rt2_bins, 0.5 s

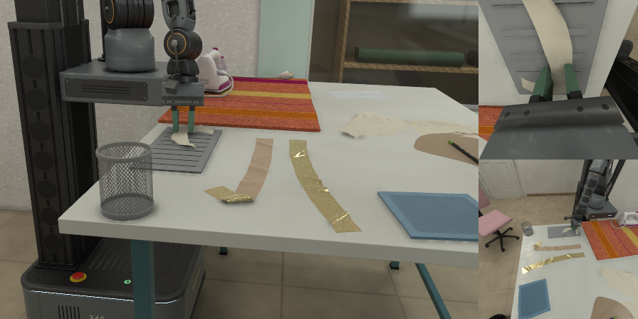R 273 -269 773, 3 -17 -99, -99 -16 0, 23. Camera 505 -1299 1067, -9 94 -33, 99 11 3

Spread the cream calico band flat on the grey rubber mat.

0 129 121 148 128 128 130 83
